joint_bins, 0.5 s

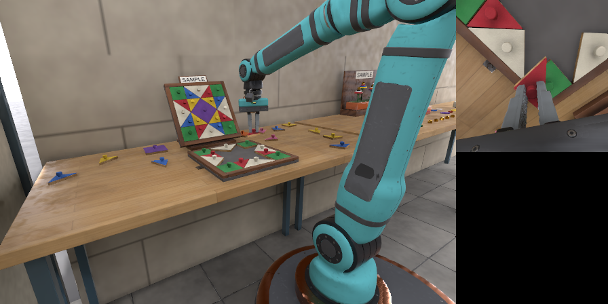R joints 9 -15 122 -1 73 31, 486 -68 86, 0 -1 -100, 64 77 -1, 15. Camera -183 603 286, 75 -60 -29, -63 -77 -4

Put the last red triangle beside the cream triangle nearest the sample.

111 135 130 128 118 150 28
